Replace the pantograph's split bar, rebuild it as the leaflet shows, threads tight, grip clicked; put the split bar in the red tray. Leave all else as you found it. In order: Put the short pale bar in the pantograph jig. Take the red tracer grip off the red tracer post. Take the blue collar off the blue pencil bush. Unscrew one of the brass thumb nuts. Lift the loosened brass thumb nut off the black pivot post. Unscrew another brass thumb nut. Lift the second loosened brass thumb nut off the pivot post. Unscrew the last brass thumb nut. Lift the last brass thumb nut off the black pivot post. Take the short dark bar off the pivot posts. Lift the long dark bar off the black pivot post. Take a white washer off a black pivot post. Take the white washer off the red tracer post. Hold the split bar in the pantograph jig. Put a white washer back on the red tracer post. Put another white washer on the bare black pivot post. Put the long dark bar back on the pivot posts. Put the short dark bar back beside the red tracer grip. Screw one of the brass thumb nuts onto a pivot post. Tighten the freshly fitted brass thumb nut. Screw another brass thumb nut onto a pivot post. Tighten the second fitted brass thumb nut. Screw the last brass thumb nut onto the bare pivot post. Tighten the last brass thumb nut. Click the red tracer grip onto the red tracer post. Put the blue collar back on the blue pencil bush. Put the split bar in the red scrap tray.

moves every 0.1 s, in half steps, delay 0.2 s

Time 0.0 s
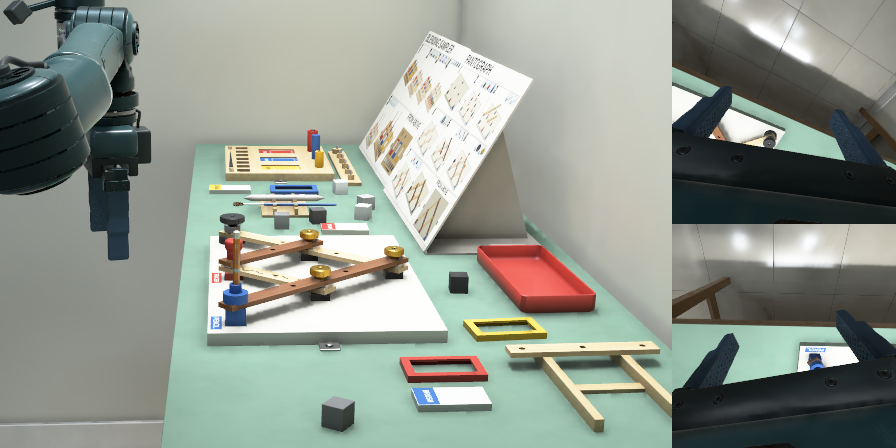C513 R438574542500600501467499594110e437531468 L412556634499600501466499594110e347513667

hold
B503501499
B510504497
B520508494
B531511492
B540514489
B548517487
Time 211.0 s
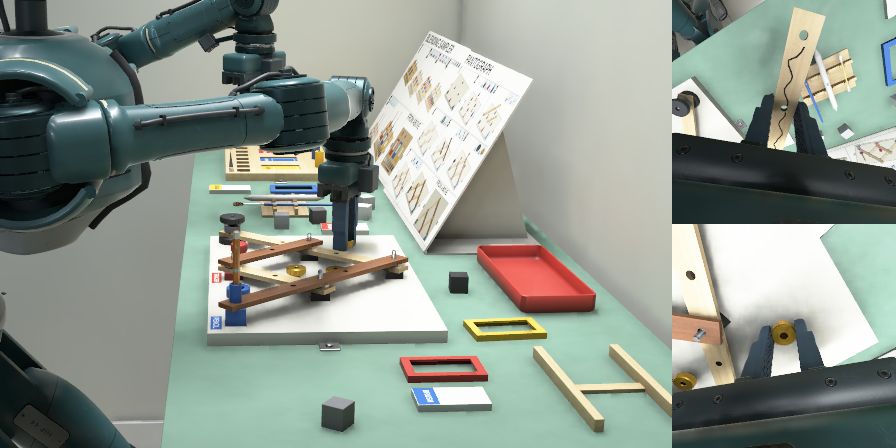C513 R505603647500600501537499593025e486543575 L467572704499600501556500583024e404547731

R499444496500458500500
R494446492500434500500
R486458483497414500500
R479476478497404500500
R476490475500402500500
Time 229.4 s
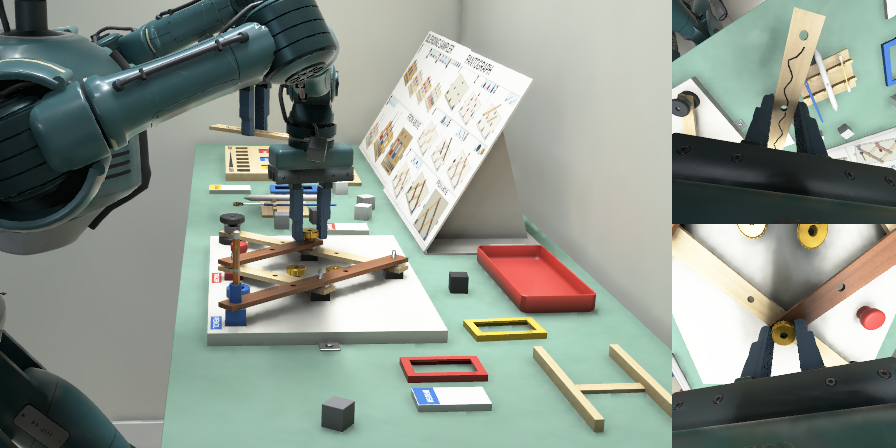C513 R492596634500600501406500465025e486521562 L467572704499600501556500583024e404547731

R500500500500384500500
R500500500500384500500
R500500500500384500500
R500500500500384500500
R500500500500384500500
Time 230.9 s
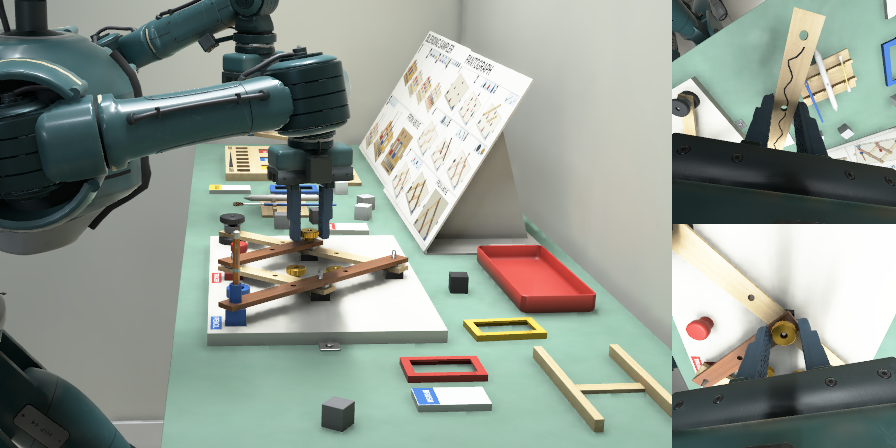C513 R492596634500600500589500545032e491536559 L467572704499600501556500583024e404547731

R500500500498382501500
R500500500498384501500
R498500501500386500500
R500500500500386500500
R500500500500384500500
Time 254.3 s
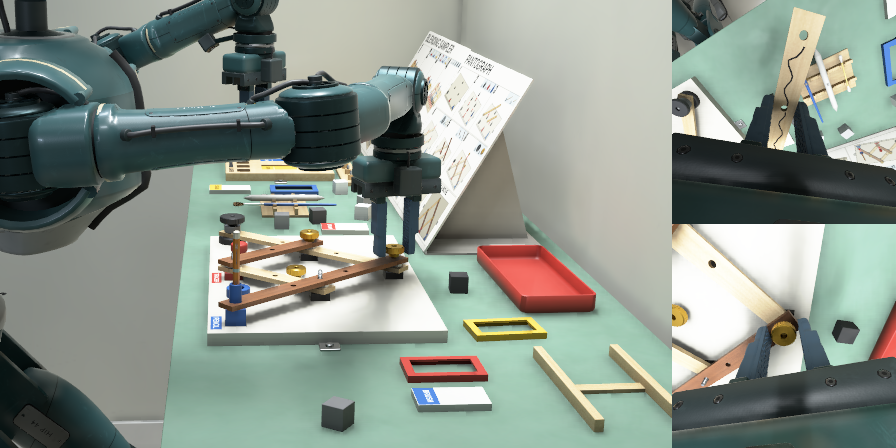C513 R520595614500600500589500546032e494542544 L467572704499600501556500583024e404547731

R500500500500384500500
R500500500500384500500
R500500500500382500500
R500500500500382500500
R500500500500382500500
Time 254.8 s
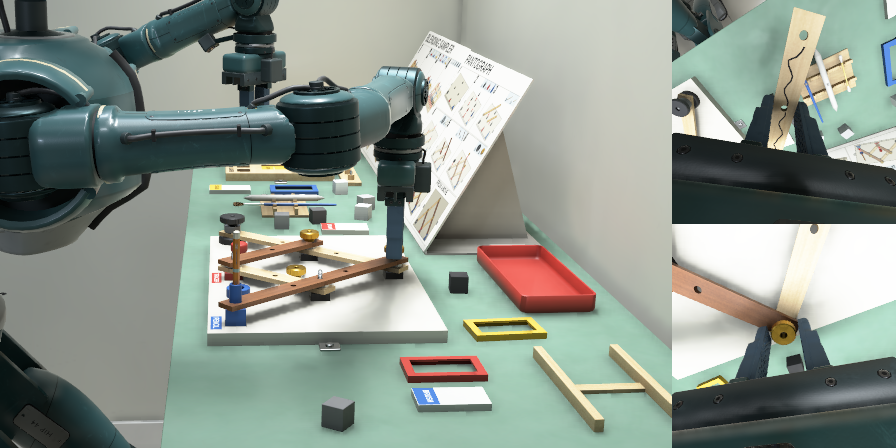C513 R520595614500600501499499600032e494543543 L467572704499600501556500583024e404547731

R500500500500390500500
R500500500500432500500
R500500500500474500500
hold
hold
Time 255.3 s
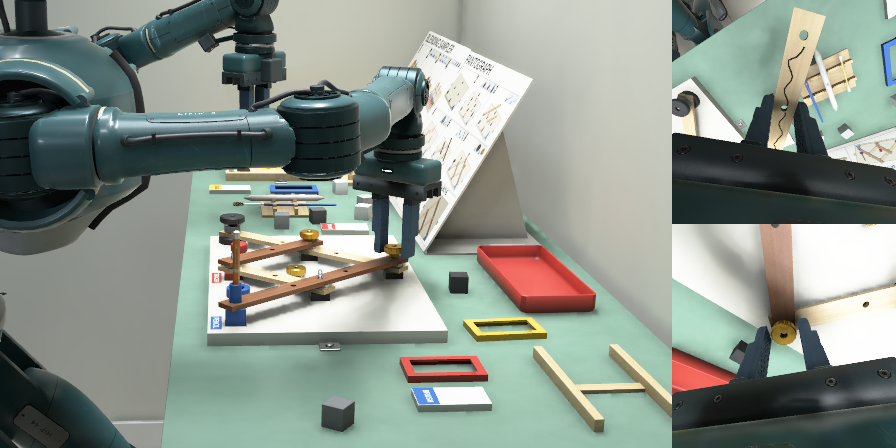C513 R520595614500600501418499557032e494544543 L467572704499600501556500583024e404547731

R500500500500550500488
R500500500500598500500
R500500500500616500500
R500500500500618500500
R500500500500618500500
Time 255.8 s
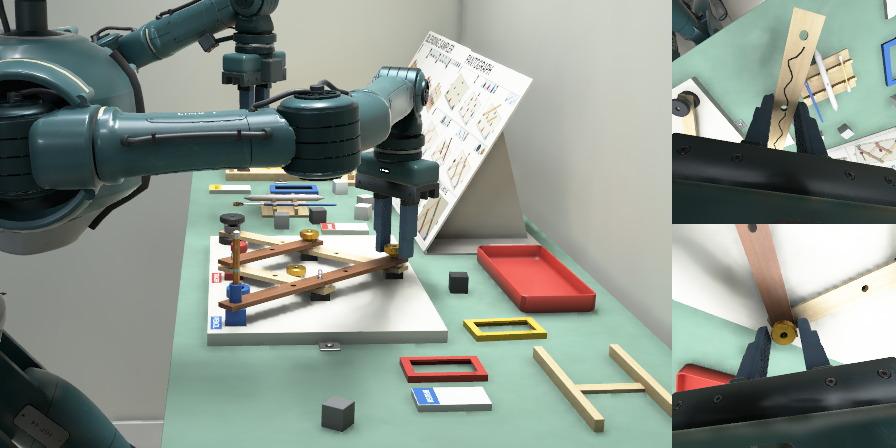C513 R520595614500600501441499581032e494544543 L467572704499600501556500583024e404547731

R500500500500616500500e500490503
R500500500500618500500
R498500501500618500500
R498500501500618500500
R498500501500618500500
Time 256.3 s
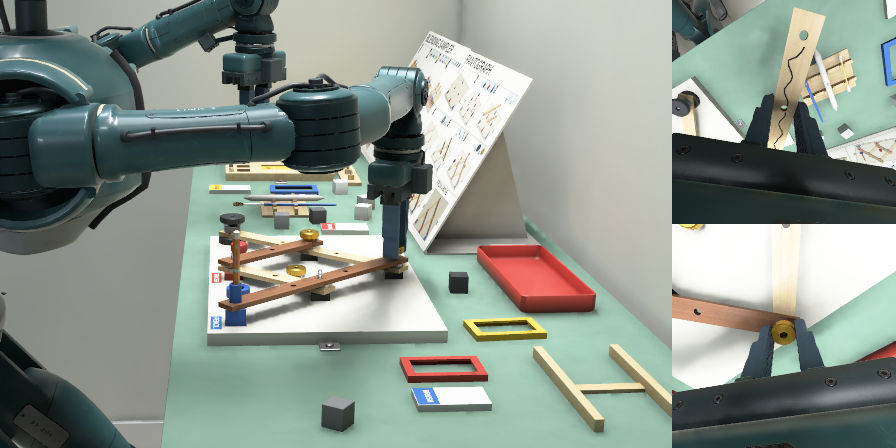C513 R521595614500600500546500589025e494542544 L467572704499600501556500583024e404547731

R500500500500616500500
R500500500500616500500
R500500500502616499500
R501500502502618499500
R501500502500618500500e498490501
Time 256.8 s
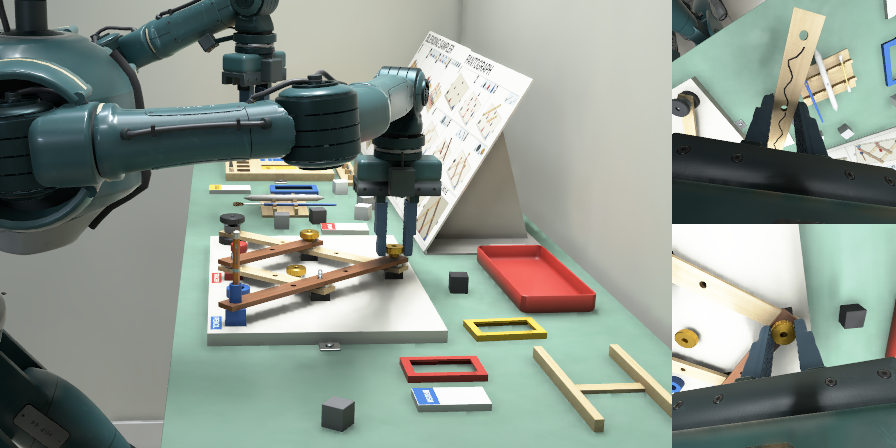C513 R520595614500600500600500500025e494541544 L467572704499600501556500583024e404547731

R501500502500618500500
R501500502500618500500
R501500502502618499500
R501500502500618497500
R500502500500618500500
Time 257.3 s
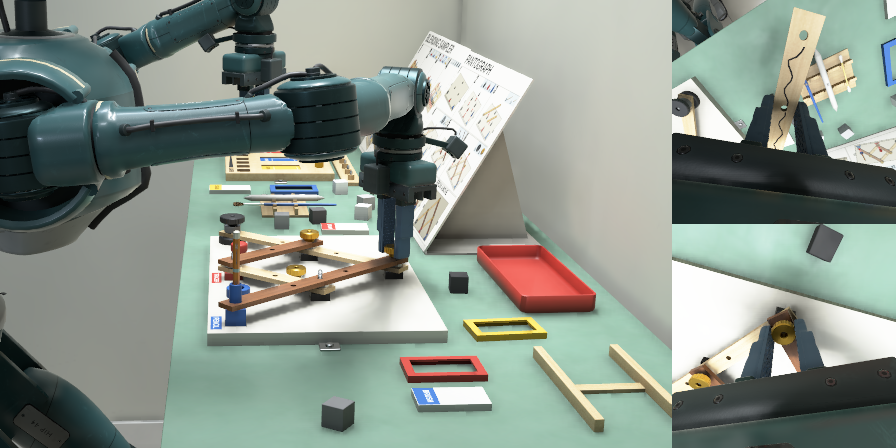C513 R520595614499600500545501411025e494539544 L467572704499600501556500583024e404547731

R500502500500616500500
R500502500500616500500e498486501
R500502500500618500500
R500502500500618500500
R500502500500618500500
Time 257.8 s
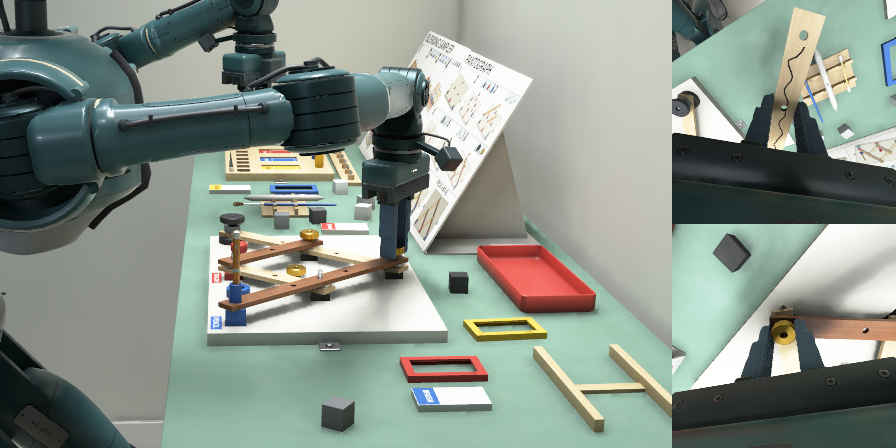C513 R520596614499600501441500420025e494537544 L467572704499600501556500583024e404547731

R502502499500610500500
R502502499500568500500
R500502500500524500500
hold
hold
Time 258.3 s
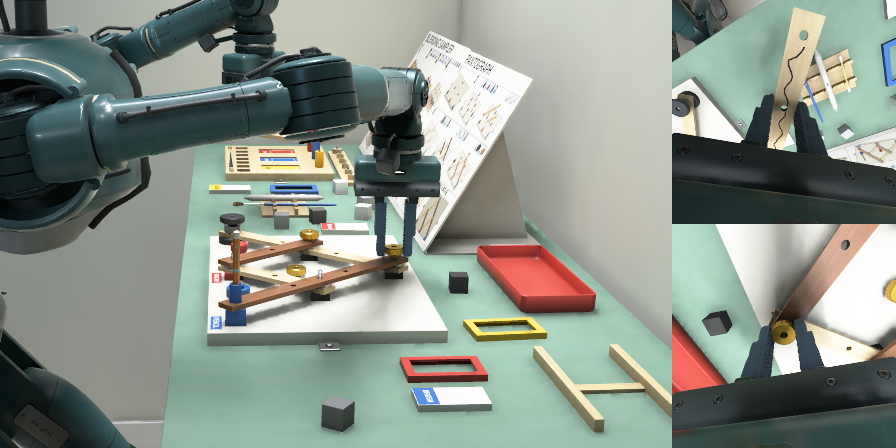C513 R520596614500600501400500501025e493534544 L467572704499600501556500583024e404547731

R500502500500450500510
R500500500500402500507
R502500499500384500500
R502500499500382500500
R500500500500382500500
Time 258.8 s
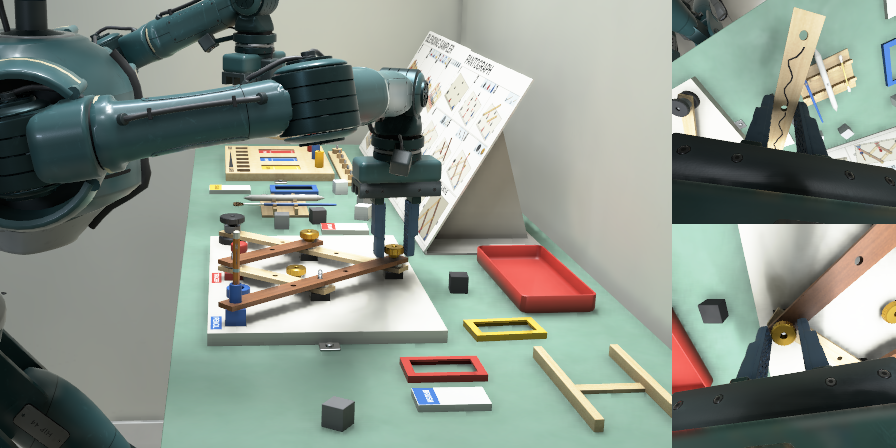C513 R520596614500600501405500469034e493535544 L467572704499600501556500583024e404547731

R498500501500382500500
R500500500500382500500
R500500500500382500500
R500500500500382500500
R500500500500382500500
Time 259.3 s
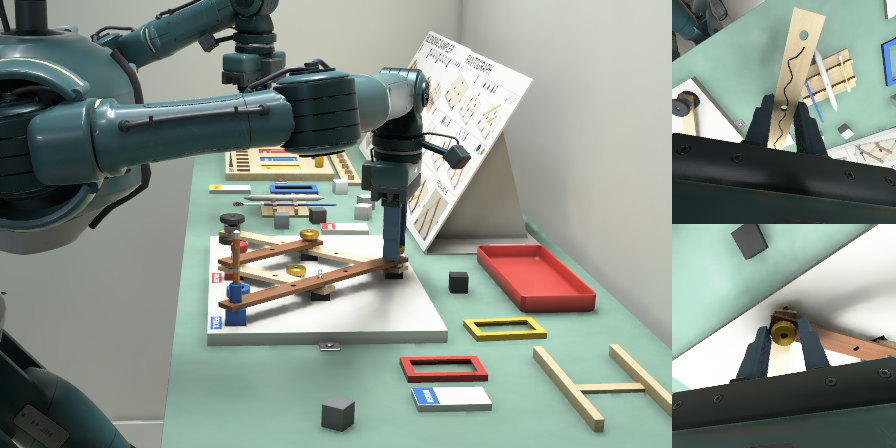C513 R520596614499600501486501401032e494538544 L467572704499600501556500583024e404547731

R500500500500382500500
R500500500500382500500
R500500500500382500500
R500500500500384500500
R500500500500384500500
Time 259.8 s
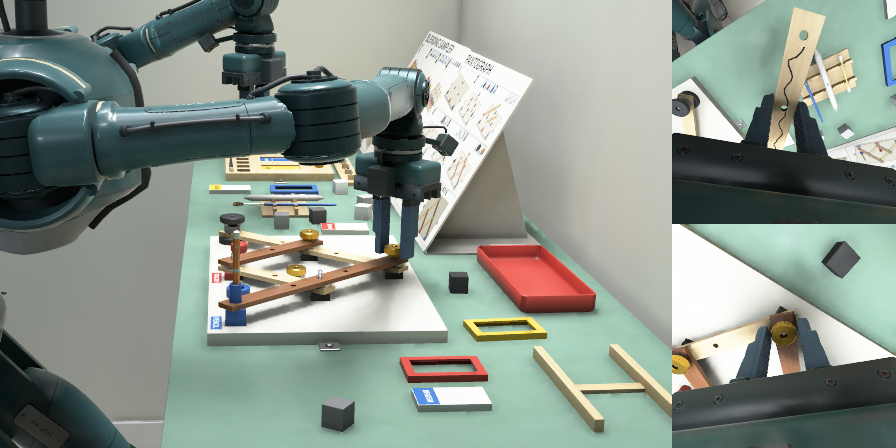C513 R520596614499600500582501443032e494540544 L467572704499600501556500583024e404547731

R500500500500382500500
R500500500500382500500
R500500500500382500500
R500500500500382500500
R500500500500382500500
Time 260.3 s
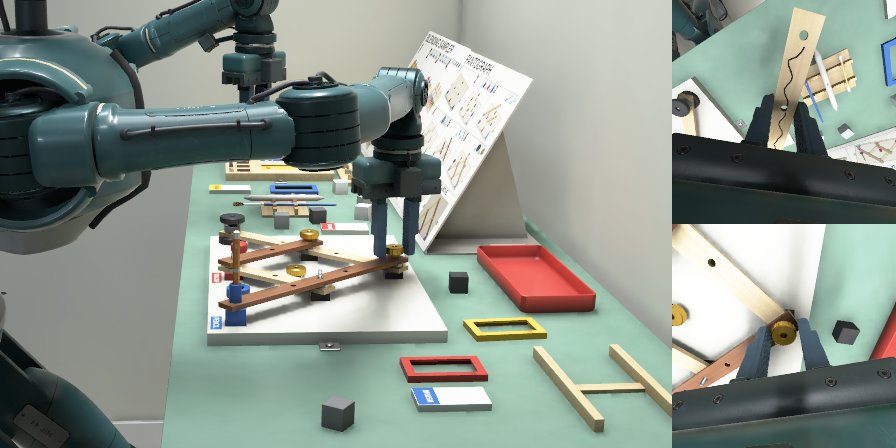C513 R520596614500600500588500547032e494542544 L467572704499600501556500583024e404547731

R501500502500384500500
R501500502500384500500
R500500500500382500500
R499500498498382501500
R500500500498382501500
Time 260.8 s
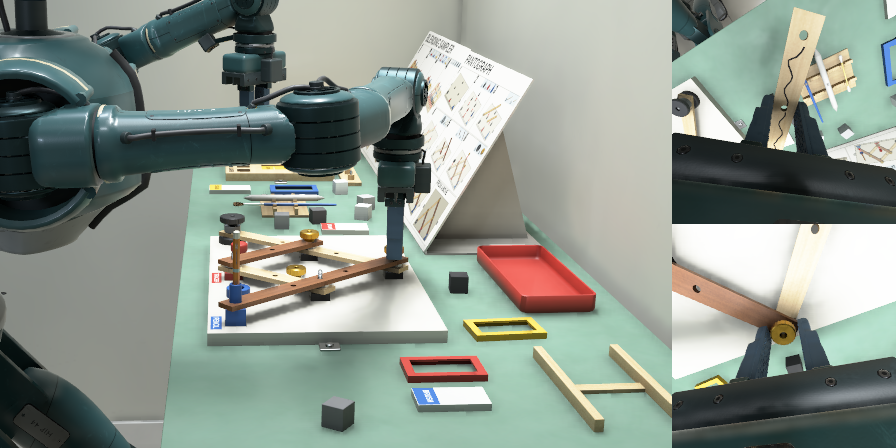C513 R521596614501600501498499600032e494543543 L467572704499600501556500583024e404547731

R500500500500390500500
R500500500500430500500
R500500500
hold
hold
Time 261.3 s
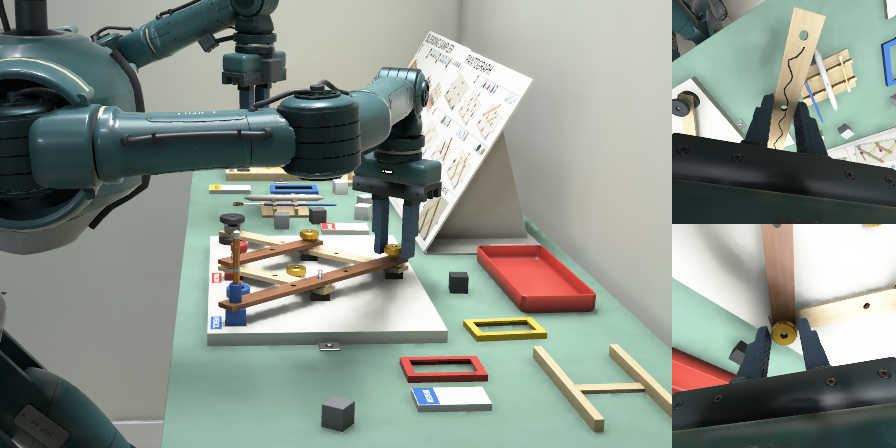C513 R520596614500600501417499556032e494544543 L467572704499600501556500583024e404547731

R500500500500548500489
R500500500500598500500
R500500500500618500500
R500500500500616500500
R500500500500616500500
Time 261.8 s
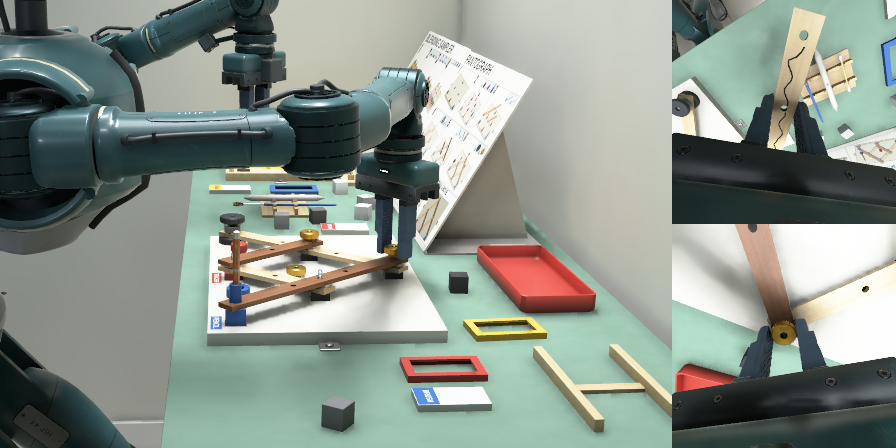C513 R520596614500600501441499581025e494544544 L467572704499600501556500583024e404547731

R500500500500618500495
R500500500500618500500
R500500500500616500500e500490503
R500500500500618500500
R500500500499620498500
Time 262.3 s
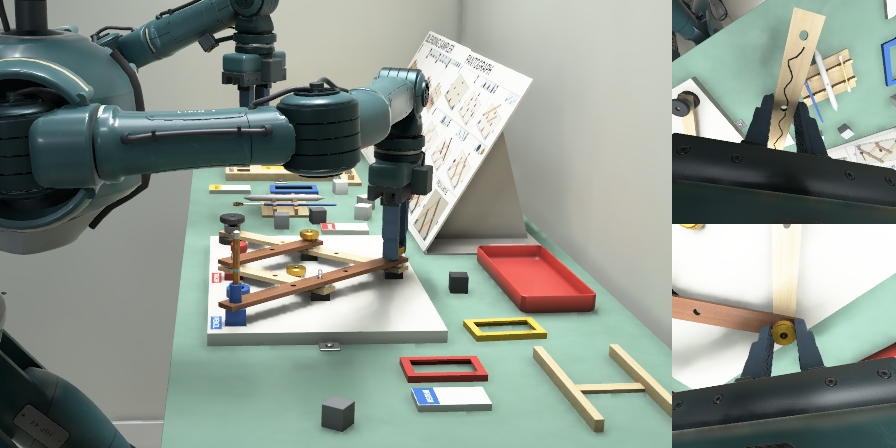C513 R520596614500600500545500589025e494543544 L467572704499600501556500583024e404547731

R500500500500618500500
R500500500500618500500
R500500500500618500500
R500500500499618498500
R500500500500618500500
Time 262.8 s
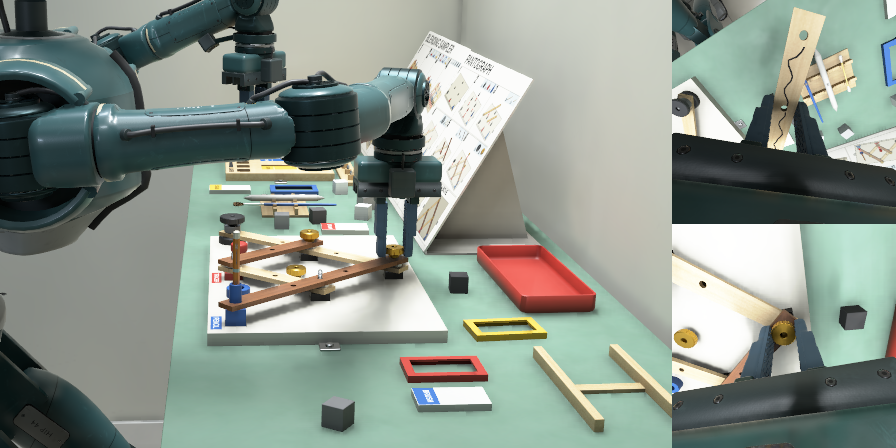C513 R520596614499600500600501500025e494541544 L467572704499600501556500583024e404547731

R500500500500618500500
R501500502500618500500
R501500502500618500500e498486501
R501500502500618500500
R500500500499618498500
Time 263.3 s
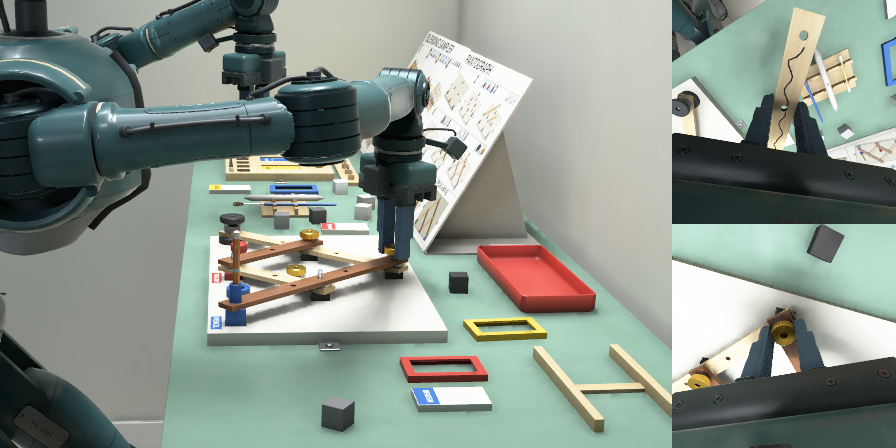C513 R520596614499600500546501411025e494540544 L467572704499600501556500583024e404547731

R500500500499618498500
R500500500500618500500
R500500500500618500500
R500500500500618500500
R500502500500618500500
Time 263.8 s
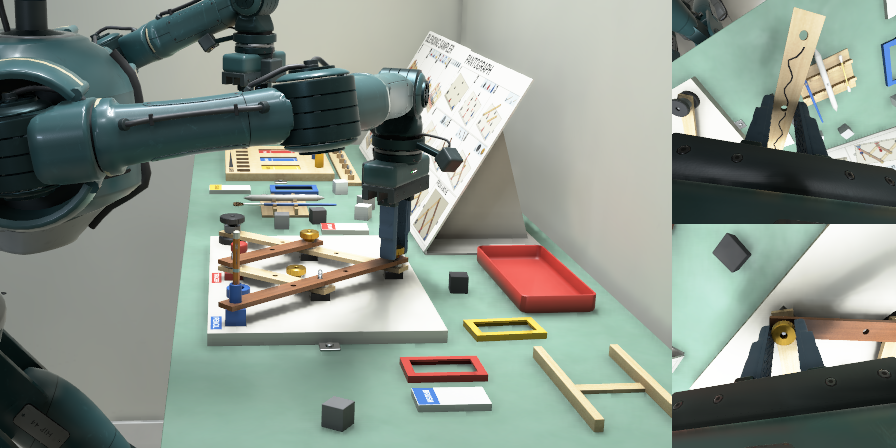C513 R520596614499600501441500419025e494537544 L467572704499600501556500583024e404547731

R500502500500608500500
R500500500500570500500
hold
R500500500500504500500
hold
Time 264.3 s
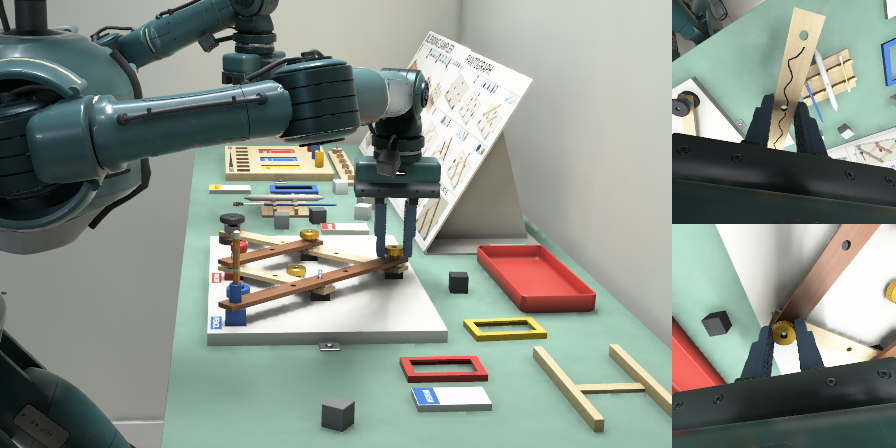C513 R520596614500600501400500501025e493535544 L467572704499600501556500583024e404547731

hold
R500500500500450500510
R500500500500402500507
R500500500500384500500
R500502500500384500500
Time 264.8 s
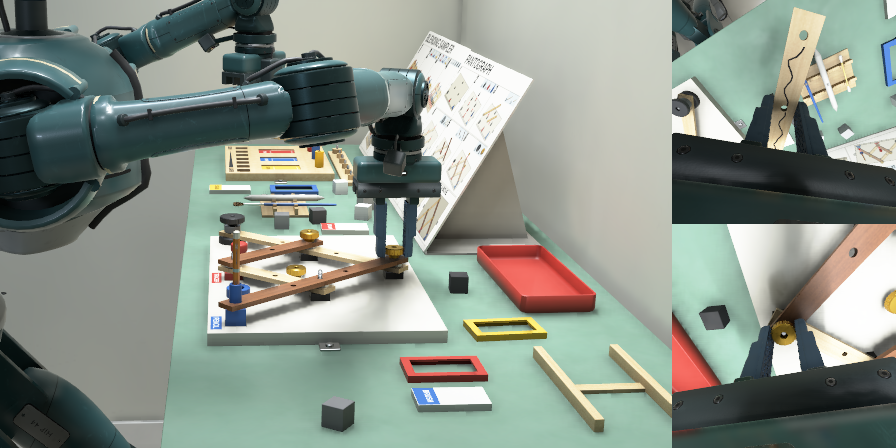C513 R520596614500600501403500478030e493536544 L467572704499600501556500583024e404547731

R500502500500384500500
R502500499500382500500
R502498499500382500500
R500500500500382500500
R498502501500382500500
